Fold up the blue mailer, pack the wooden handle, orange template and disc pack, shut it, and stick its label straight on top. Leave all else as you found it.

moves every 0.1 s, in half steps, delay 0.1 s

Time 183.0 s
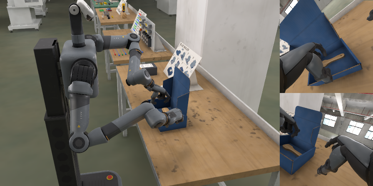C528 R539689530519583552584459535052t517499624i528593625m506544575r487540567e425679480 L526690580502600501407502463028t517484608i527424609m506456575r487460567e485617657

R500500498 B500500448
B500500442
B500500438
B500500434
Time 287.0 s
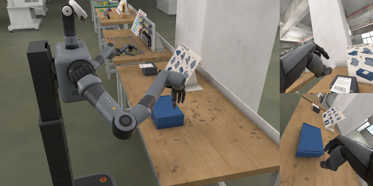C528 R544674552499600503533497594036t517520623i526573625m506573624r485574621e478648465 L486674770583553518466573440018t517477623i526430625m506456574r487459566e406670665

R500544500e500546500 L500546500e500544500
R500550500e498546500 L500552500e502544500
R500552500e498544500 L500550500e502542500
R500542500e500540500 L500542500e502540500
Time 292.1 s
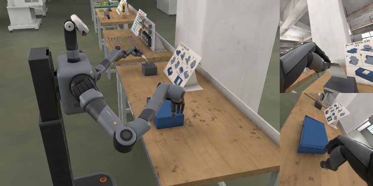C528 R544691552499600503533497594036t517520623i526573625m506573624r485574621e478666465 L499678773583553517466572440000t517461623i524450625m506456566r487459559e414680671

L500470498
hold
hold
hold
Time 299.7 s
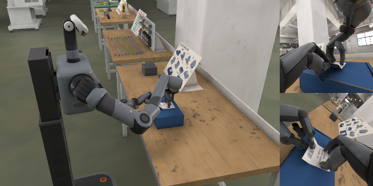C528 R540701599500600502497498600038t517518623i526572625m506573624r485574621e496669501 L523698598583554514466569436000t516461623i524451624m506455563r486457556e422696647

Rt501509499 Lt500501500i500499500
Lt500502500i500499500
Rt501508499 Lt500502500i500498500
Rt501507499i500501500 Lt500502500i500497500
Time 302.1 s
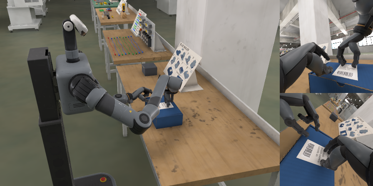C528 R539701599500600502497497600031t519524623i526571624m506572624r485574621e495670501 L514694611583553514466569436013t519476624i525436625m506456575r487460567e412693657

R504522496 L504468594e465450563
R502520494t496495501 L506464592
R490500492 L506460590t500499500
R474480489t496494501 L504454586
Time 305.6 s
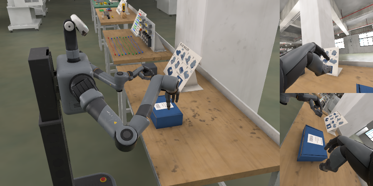C528 R537677556502600509530491595052t517513623i527581625m506581625r484581621e479665465 L515675650583554514467569435010t517472624i525436625m506456575r487460567e396666682

hold
hold
hold
hold
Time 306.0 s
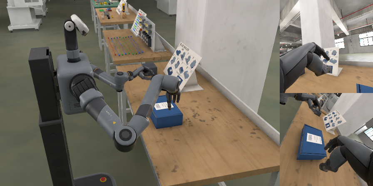C528 R538677555502600508531491595052t517513623i527581625m506581625r484581621e479664464 L515675650583554514467568435010t517472624i525436625m506456575r487460567e396666682

R500500500
hold
hold
hold
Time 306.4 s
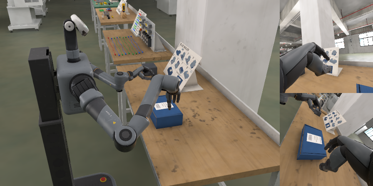C528 R538676555502600508531491595052t517513623i527581625m506581625r484581621e479664464 L515675650583554514467568435010t517472624i525436625m506456575r487460567e396666682

hold
hold
hold
hold
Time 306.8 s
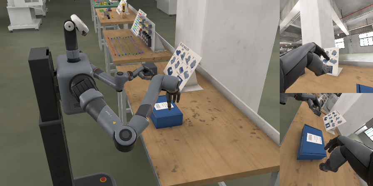C528 R538676555502600508531491595052t517513623i527581625m506581625r484581621e479664464 L515675650583554514467569435010t517472624i525436625m506456575r487460567e396666682

done
